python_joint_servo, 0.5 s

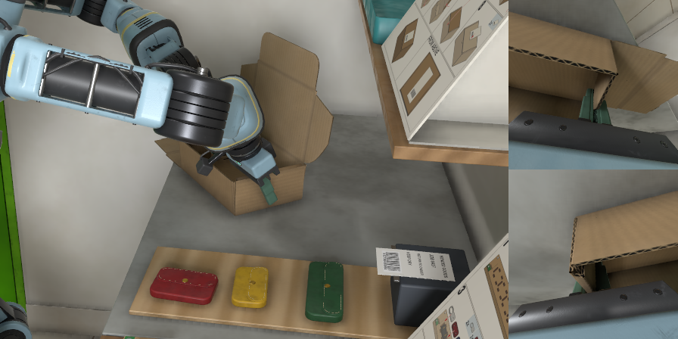R joints 100 28 -107 92 53 -56 -111, 577 -117 26, 44 8 -89, -18 98 0, 9. L joints 96 26 -100 97 49 -75 -89, 541 111 34, 41 7 -91, -19 98 -1, 3. Torso joints 454. Base. Camera 77 -1292 694, 33 84 -43, 94 -35 4
right.servo_j([1.753, 0.490, -1.868, 1.597, 0.926, -0.980, -1.941])
right.gripper.move(0.009)
left.servo_j([1.671, 0.457, -1.740, 1.692, 0.852, -1.301, -1.547])
left.gripper.move(0.003)
torso.move(0.454)
base.move(0.000, 0.000, 0.000)

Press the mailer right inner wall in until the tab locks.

right.servo_j([1.727, 0.498, -1.879, 1.585, 0.868, -0.944, -1.927])
right.gripper.move(0.007)
left.servo_j([1.649, 0.451, -1.753, 1.667, 0.827, -1.274, -1.545])
left.gripper.move(0.000)
torso.move(0.452)
